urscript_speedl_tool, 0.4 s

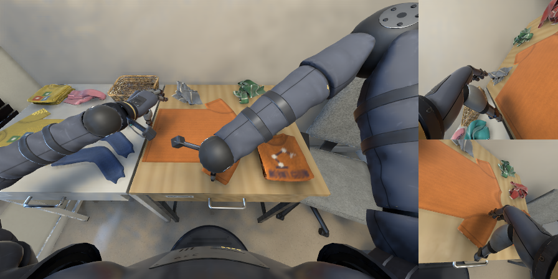R 33 445 244, -2 100 -6, 34 7 94, 96, tips 15 -12 123, 21 106 124, 4 106 125, -13 107 122, -28 104 102. L -195 366 418, -3 86 51, -42 45 -79, 96, tips 15 12 123, 21 -106 124, 4 -106 125, -13 -107 122, -28 -104 102. Base. Head 0 52. Camera 1328, 0 79 61, 100 0 0

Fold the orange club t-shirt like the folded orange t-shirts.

speedl(in_tool([0.000, 0.000, 0.000, 0.00, 0.00, 0.00]), a=5) # right
rq_move(0) # right
set_thumb([0.000, 0.000, 0.000]) # right
set_index([0.000, 0.000, 0.000]) # right
set_middle([0.000, 0.000, 0.000]) # right
set_ring([0.000, 0.000, 0.000]) # right
set_little([0.000, 0.000, 0.000]) # right
speedl(in_tool([0.009, 0.224, 0.050, -0.85, 0.30, -0.70]), a=5) # left
rq_move(0) # left
set_thumb([0.000, 0.000, 0.000]) # left
set_index([0.000, 0.000, 0.000]) # left
set_middle([0.000, 0.000, 0.000]) # left
set_ring([0.000, 0.000, 0.000]) # left
set_little([0.000, 0.000, 0.000]) # left
set_base([0.000, 0.000, 0.000])
set_head([0.00, 0.00])
